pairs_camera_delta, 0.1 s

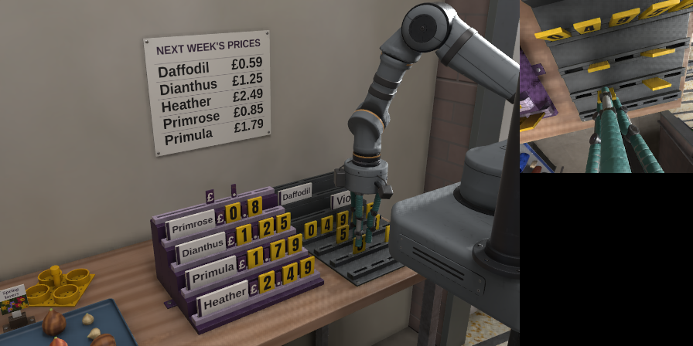R 251 161 1159, 2 93 36, 48 -32 82, 22. Base. Camera 623, -2 -93 -36

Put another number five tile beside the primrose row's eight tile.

position x=+0 y=+0 z=+0 grip=-22 | base forward=+0 left=+0 turn_left=+0.0
